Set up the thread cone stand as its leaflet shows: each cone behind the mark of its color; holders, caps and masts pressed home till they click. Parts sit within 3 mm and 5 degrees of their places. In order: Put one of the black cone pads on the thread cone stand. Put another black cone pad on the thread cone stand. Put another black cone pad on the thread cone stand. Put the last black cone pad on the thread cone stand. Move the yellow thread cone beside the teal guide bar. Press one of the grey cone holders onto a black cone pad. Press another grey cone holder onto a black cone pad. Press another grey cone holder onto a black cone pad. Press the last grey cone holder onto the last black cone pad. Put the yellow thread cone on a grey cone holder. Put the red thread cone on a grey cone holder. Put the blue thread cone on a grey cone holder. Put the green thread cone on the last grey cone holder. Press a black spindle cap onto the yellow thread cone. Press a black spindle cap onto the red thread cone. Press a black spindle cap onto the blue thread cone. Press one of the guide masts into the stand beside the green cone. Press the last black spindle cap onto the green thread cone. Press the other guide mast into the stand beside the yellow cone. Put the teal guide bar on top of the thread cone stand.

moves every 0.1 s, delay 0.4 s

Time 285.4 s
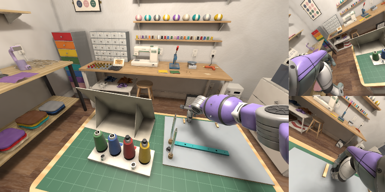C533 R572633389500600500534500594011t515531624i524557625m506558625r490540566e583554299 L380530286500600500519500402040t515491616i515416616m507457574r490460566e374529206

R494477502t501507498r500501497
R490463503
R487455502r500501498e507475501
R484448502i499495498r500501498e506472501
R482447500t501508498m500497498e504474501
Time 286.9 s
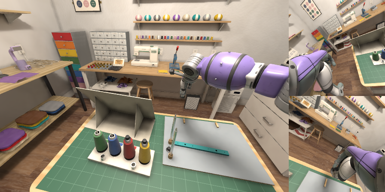C533 R548579386500600501534500594009t515533624i523557625m506558625r490543556e584528301 L380530286500600500519500402040t515491616i515416616m507457574r490460566e374529206

R452484472e481487506
R453489471e478488506
R453491470e475489506
R451490470
R452492470
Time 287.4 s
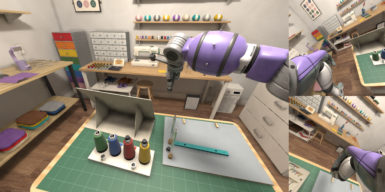C533 R525564374500600501534499594009t515533624i523557625m506558625r490543556e575520304 L380530286500600500519500402040t515491616i515416616m507457574r490460566e374529206

R451492469
R452495470e464493504
R451499470e461492502
R452507470e459498502
R454516471e461504501
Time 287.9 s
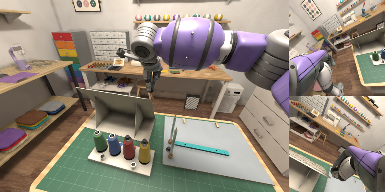C533 R500559358500600500534500594009t515533624i523557625m506558625r490543556e560515307 L380530286500600500519500402040t515491616i515416616m507457574r490460566e374529206

R460526475
R464537477
R473543483
R479550487
R488550492e486525501
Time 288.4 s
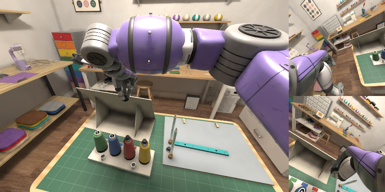C533 R477561344500600501534500594009t515533624i523557625m506558625r490543556e543514308 L380530286500600500519500402040t515491616i515416616m507457574r490460566e374529206

R493546495e492523501
R497536498e496519501
R499525499e497513500
R500513500
R500504501
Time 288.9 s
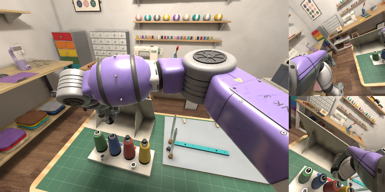C533 R463586335500600500534500594009t515533624i523557625m506558625r490543556e529528308 L380530286500600500519500402040t515491616i515416616m507457574r490460566e374529206

hold
R500500500
hold
hold
R500503500500499500500
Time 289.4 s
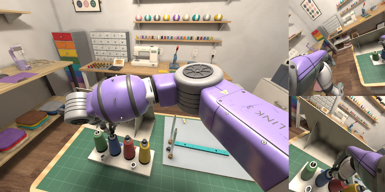C533 R462596335500600500534500594009t515533624i523557625m506558625r490543556e528532308 L380530286500600500519500402040t515491616i515416616m507457574r490460566e374529206

R500507500
R500509500
R500508500
R500507500
R500507500
R500507500
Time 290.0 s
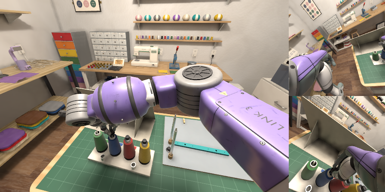C533 R462598335500600500533500594009t515533624i523557625m506558625r490543556e528533308 L380530286500600500519500402040t515491616i515416616m507457574r490460566e374529206

R500507500
R500506500
R501508500
hold
hold
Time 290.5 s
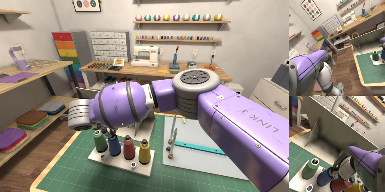C533 R462601335500600500533500594009t515533624i523557625m506558625r490543556e528536308 L380530286500600500519500402040t515491616i515416616m507457574r490460566e374529206

hold
R501502500
R501498499
R501498500
hold
hold
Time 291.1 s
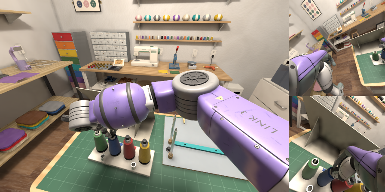C533 R462602335500600501533500594009t515533624i523557625m506558624r490543556e528536309 L380530286500600500519500402040t515491616i515416616m507457574r490460566e374529206

R500498500
hold
R501498500
R501498500
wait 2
R500499500t500504499i500497499m500499500
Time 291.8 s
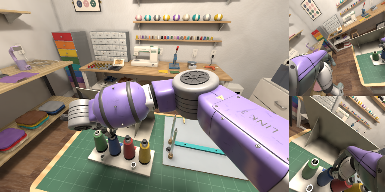C533 R462601335500600500533500594010t515533625i524557625m506558625r490543556e528536308 L380530286500600500519500402040t515491616i515416616m507457574r490460566e374529206

R500500500t500501500i500501500m500501500
Rt500499500
Rt500499500i500502500m500502500
Rt500498500i500502500m500502500
Rt500497500i500503500m500503500
Rt500495500i500506500m500506500r500499503
Rt500497500i500506500r500498506
Rr500497507
R502498500r500499505
R508489500t500499500i500501500m500501500r500500503
R516478500i500501500m500501500r500500502e516482503
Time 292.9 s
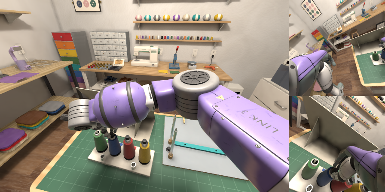C533 R462601335500600500533500594021t515528625i524563625m506564625r490542558e528536308 L380530286500600500519500402040t515491616i515416616m507457574r490460566e374529206

R527472501
R538471503
R545474504
R547476505
R548479506e549484495
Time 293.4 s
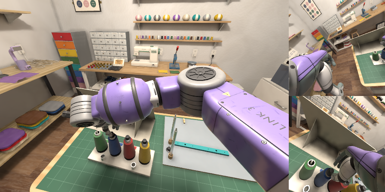C533 R467595335500600500533500594025t515527625i524567625m506567625r490540565e535530310 L380530286500600500519500402040t515491616i515416616m507457574r490460566e374529206

R550480507
R549483506
R551484506
R550484507
R550486508e546495480
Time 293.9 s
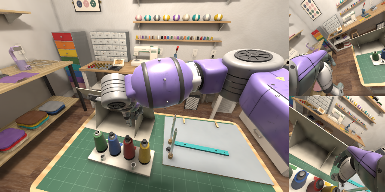C533 R489583337500600501533500594026t515526625i524567625m506567625r490540566e555524309 L380530286500600500519500402040t515491616i515416616m507457574r490460566e374529206

R551488508e544496476
R549491508e542501475
R544497508e533505478
R537504508
R525510508
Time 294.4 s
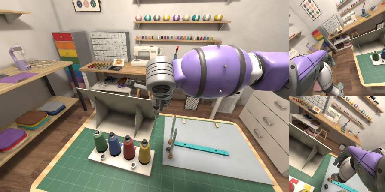C533 R518574341500600500533500595026t515526625i524567625m506567625r490540566e586520298 L380530286500600500519500402040t515491616i515416616m507457574r490460566e374529206

R514516507
R504519506
R498518504
R497511502
hold
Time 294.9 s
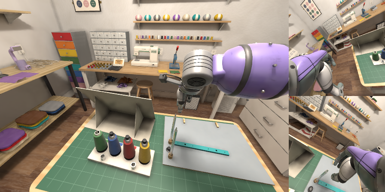C533 R537575345500600500533500595026t515526625i524567625m506567625r490540566e598523290 L380529286500600500519500402040t515491616i515416616m507457574r490460566e374529206

R500500500
hold
hold
R495508502
R491517503
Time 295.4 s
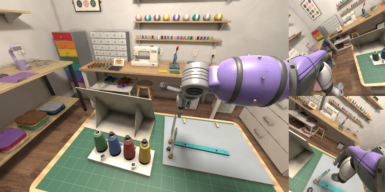C533 R537581346500600500533500594026t515526625i524567625m506567625r490540566e598526291 L380530286500600500519500402040t515491616i515416616m507457574r490460566e374529206

R492523503e491506508
R495524502t500504500i500497500m500498500e493506506
R497521500t500506500i500495500m500495500
R499516500t500506500i500495500
R500508500t500506500i500495500m500495500
Rt500505500i500495500m500495500
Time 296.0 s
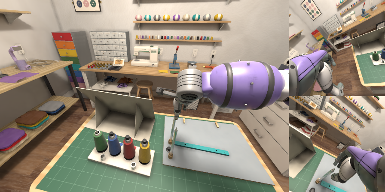C533 R534586347500600500533500594026t515526625i524567625m506567625r490540566e595527293 L380530286500600500519500402040t515491616i515416616m507457574r490460566e374529206

R500500500t500506500i500495500m500495500
Rt500506500i500495500m500495500
Ri500494500m500495500
R500501500t500504498i499498499m500499499
Rt501509496i499497498m500497498r500500499
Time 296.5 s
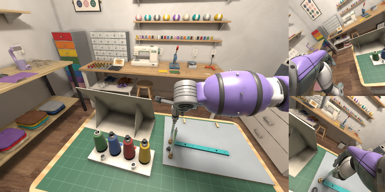C533 R533593347500600500533500594010t515535625i524560625m506560625r490540566e594530294 L380529286500600500519500402040t515491616i515416616m507457574r490460566e374529206

Rt502515495i498496498m500495497r500500497
Rt502515495i498494498m500494497
Rr500500497
R501499500t501513495i499493497m499493497r500500497
R504493499
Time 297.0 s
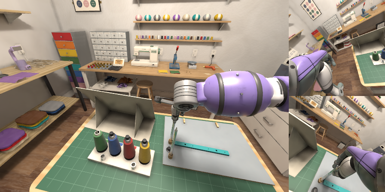C533 R533593347500600500533500594004t515538625i524556625m506557625r490540565e594530294 L380530286500600500519500402040t515491616i515416616m507457574r490460566e374529206

R507485497r500500497
R511479496
R515476495500499500500r500501497
R521476495500496500500
R528480495500494499500
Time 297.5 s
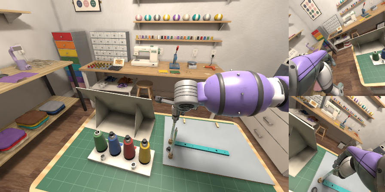C533 R535592347500600500533500594002t515540624i524556625m506557625r490540560e596529293 L380530286500600500519500402040t515491616i515416616m507457574r490460566e374529206

R538486495500492499500t502512496r500501499e531500466
R545492495501489499500e534504458
R551498495501488499500
R551503495501488499500r500501499
R545505496501490500500
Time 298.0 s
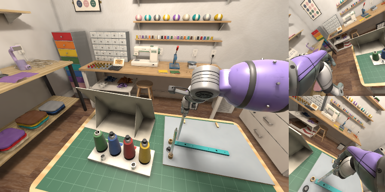C533 R544581345500600500528499596002t515540624i524557625m506556625r490541557e604527285 L380530286500600500519500402040t515491616i515416616m507457574r490460566e374529206

R539506497501493500500
R531506498500496499500
R521505499500498499500
R511502500500499500500
R504501500
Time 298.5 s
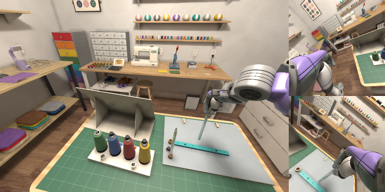C533 R571581342501600503507497600002t515540624i524557625m506556625r490543555e620534259 L380530286500600500519500402040t515491616i515416616m507457574r490460566e374529206

R500500500
hold
hold
Lt501502502i501497503m499500504
Lt501508506i503490507m498495522
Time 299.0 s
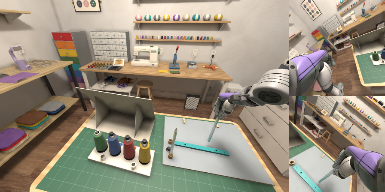C533 R579582342502600503504497600002t515540624i524557625m506556625r490543555e621535255 L380530286500600500519500402040t515491616i515416616m507457574r490460566e374529206

Lt500515507i504487508m498472543
Lt499517505i505484504m501448543
Li504493502m502449525
Lt501506500i504496500m501466507
Lt500502500i503499500m500484500
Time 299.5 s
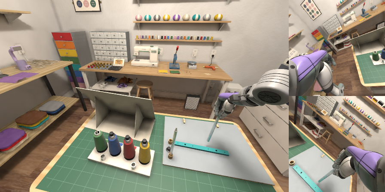C533 R578582342502600503504497600002t515540624i524557625m506556625r490543555e621535255 L380530286500600500519500402045t516494618i516410620m505457582r490460566e374529206

hold
L502501501t500498501i501503501m500503500
L512507505500502500500t500492501i500509501m500510500
L525513511500505500500t500487501i500511501m500512500
L536519516500507500500t500487501i500511500m500511500
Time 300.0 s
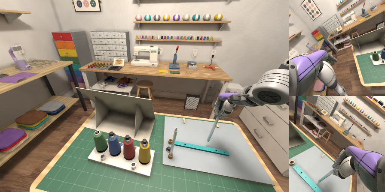C533 R578582342502600503504497600002t515540624i524557625m506556625r490543555e621535255 L380530286500600500519500402096t515512623i523395625m506396626r490460566e374529206

L542523518500509500500i500510500m500512500
L545525519500510500500i500510500m500512500
Rt501511496i498492497 L546525520500511499500t500498498i500510500m500512500
L546525520500512499500t500493499i500510500m500512500
L547526520500513499500t500490500i500511500m500512500
